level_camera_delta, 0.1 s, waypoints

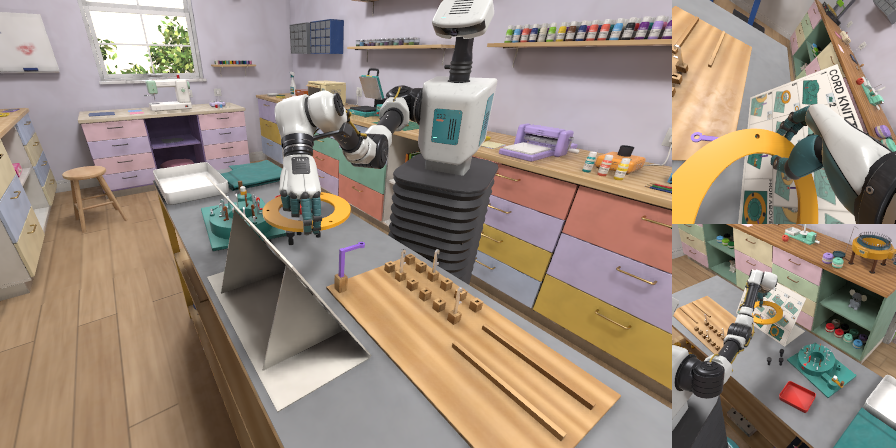R -50 308 595, 0 100 2, 15 2 -99, 30, tips 15 24 124, 24 69 125, 7 69 125, -10 43 56, -22 41 51. Base. Camera 504, 0 46 89, 100 -1 0

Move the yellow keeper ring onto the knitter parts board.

R498499503500500500486t503531490i497484495m499485494r500499500l500500500 B508521526
